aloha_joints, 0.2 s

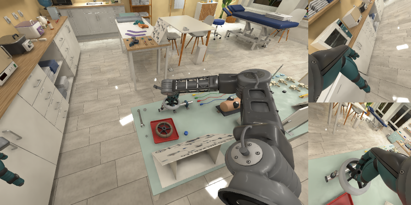R joints 39 92 -59 104 52 -85 116, 392 -637 160, -1 0 -100, -11 -99 0, 20, tips 14 27 124, 24 60 125, 6 63 125, -10 43 56. L joints 81 25 -62 96 49 -97 58, 600 60 390, 0 0 -100, -100 0 0, 96, tips 15 12 123, 21 -106 124, 4 -106 125, -13 -107 122. Torso joints 522. Head -60 47. Camera 200 -69 766, 35 -59 -73, -86 -51 0
[1.411, 0.431, -1.079, 1.670, 0.862, -1.699, 1.007, 1.00, 0.015, 0.012, 0.123, 0.021, -0.106, 0.124, 0.004, -0.106, 0.125, -0.013, -0.107, 0.122, 0.680, 1.614, -1.029, 1.812, 0.914, -1.484, 2.027, 0.21, 0.014, 0.027, 0.124, 0.024, 0.060, 0.125, 0.006, 0.063, 0.125, -0.010, 0.043, 0.056, 0.522, -1.039, 0.819]

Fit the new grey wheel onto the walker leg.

[1.411, 0.431, -1.079, 1.671, 0.862, -1.699, 1.007, 1.00, 0.015, 0.012, 0.123, 0.021, -0.106, 0.124, 0.004, -0.106, 0.125, -0.013, -0.107, 0.122, 0.720, 1.458, -0.979, 1.688, 0.848, -1.577, 1.985, 0.05, 0.016, 0.048, 0.118, 0.022, 0.051, 0.122, 0.006, 0.053, 0.121, -0.010, 0.042, 0.056, 0.522, -1.036, 0.820]
